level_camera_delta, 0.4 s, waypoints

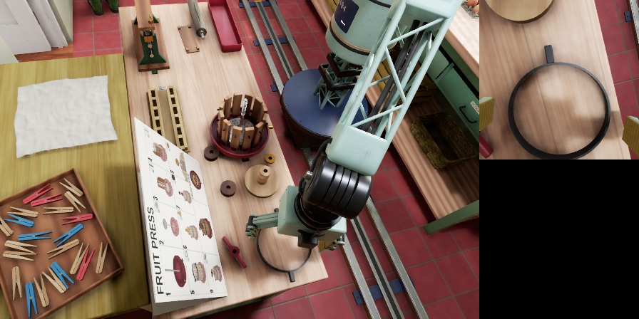R 206 778 207, 0 100 0, 99 0 -14, 170. Camera 816, 9 87 49, 99 -11 0

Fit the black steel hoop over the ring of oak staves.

R500521500500499500500
